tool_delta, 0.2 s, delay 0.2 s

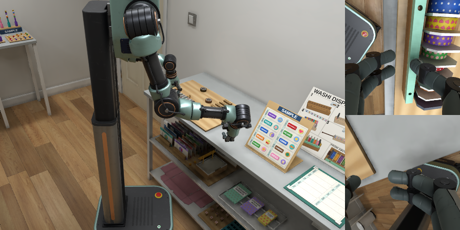R 288 857 1151, -9 85 52, 14 53 -84, 40, tips 0 -66 146, 12 -8 133, -12 -8 133. L 42 866 1509, 14 99 11, 77 -17 61, 19, tips 0 18 146, 12 -17 147, -12 -17 147. Base. Camera 943, 2 55 84, 100 -4 0

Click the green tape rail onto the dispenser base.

R500500500500500500501t500500500i500499500m500500500 L500497519500500500501t500500500i500500500m500500500 B500500500
